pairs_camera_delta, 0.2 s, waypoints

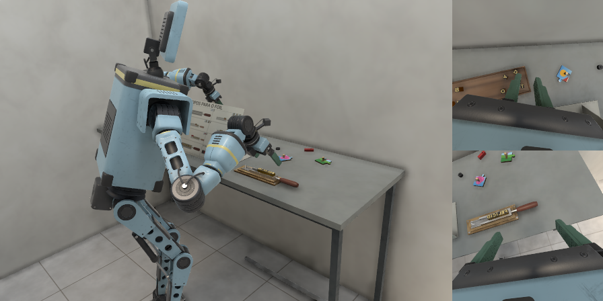R 159 30 1356, 52 57 63, 63 25 -74, 110. L -25 -255 2080, 53 67 52, 45 30 -84, 27. Base. Camera 701, -6 -93 -36

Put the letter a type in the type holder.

R: position x=+0 y=+0 z=+0 | L: position x=-10 y=+31 z=+40 rotation rx=-0.2 ry=+5.0 rz=+2.3 | base forward=+0 left=+0 turn_left=+0.0
